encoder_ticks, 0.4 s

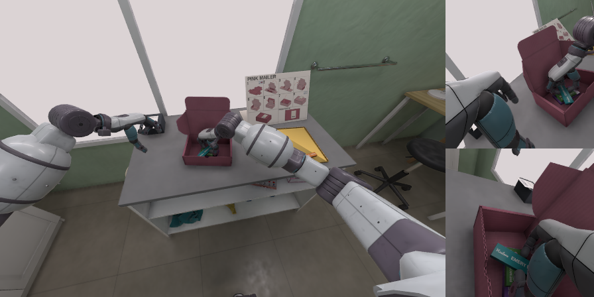R joints 68 30 -54 99 45 -64 11, 734 -5 23, 0 1 -100, 75 67 1, 16, tips 25 32 133, 26 82 135, 9 54 79. L joints 55 55 -27 113 70 -60 9, 700 234 177, 4 -27 -96, -86 49 -17, 59, tips 21 -4 154, 21 -112 155, 9 -54 93. Torso joints 459. Base. Head -8 49. Camera 204 -11 634, 65 -9 -75, -14 -99 0
2818,2393,1433,3178,2561,1316,2174,16,25,32,133,26,82,135,9,54,79,2677,2668,1738,3331,2842,1367,2150,59,21,-4,154,21,-112,155,9,-54,93,459,0,0,2048,1958,2603

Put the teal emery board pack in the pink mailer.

2818,2393,1433,3177,2561,1316,2174,25,25,27,134,25,91,135,9,54,90,2677,2668,1738,3331,2842,1367,2150,59,21,-4,154,21,-112,155,8,-53,94,459,0,0,2048,1958,2603
